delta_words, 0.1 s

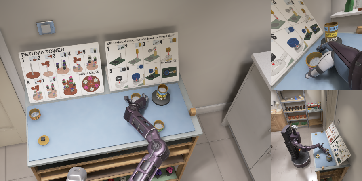R 73 1518 1040, -30 63 72, 92 0 38, 81, tips 13 -8 104, 20 87 105, 5 87 105, -8 33 55, -18 33 50. Base. Camera 1551, 4 81 58, 100 -5 0

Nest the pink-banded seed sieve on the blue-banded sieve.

R near 1 tipaway 0 close 3t500507500i500494500m500494500r500500499l500500500 B500500500
